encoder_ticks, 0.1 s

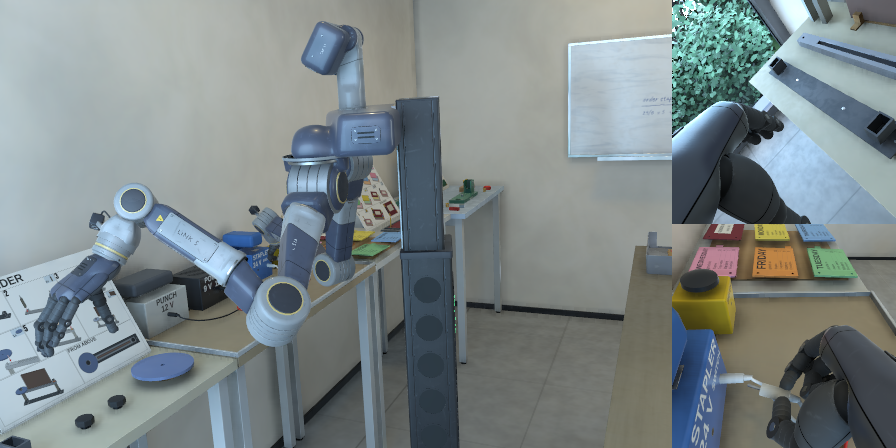R joints 31 18 5 88 -41 -79 103, 396 -581 74, 41 -34 -84, -64 -77 0, 1, tips 17 34 107, 19 56 108, 7 44 67, -10 41 59, -21 40 54. L joints 79 58 -56 102 29 -98 47, 444 511 242, 7 0 -100, -58 -81 -4, 96, tips 15 12 123, 21 -106 124, 4 -106 125, -13 -107 122, -28 -104 102. Torso joints 590. Base. Camera -167 1441 610, 17 -96 -20, -98 -16 -7
2405,2253,2102,3049,1580,1151,3217,1,17,34,107,19,56,108,7,44,67,-10,41,59,-21,40,54,2946,2711,1414,3208,2374,933,2579,96,15,12,123,21,-106,124,4,-106,125,-13,-107,122,-28,-104,102,590,0,0,2048

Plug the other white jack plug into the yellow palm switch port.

2479,2278,2137,3026,1646,1238,3084,0,18,37,105,20,52,106,7,45,67,-11,41,60,-21,40,54,2946,2711,1414,3208,2373,933,2579,96,15,12,123,21,-106,124,4,-106,125,-13,-107,122,-28,-104,102,590,0,0,2048
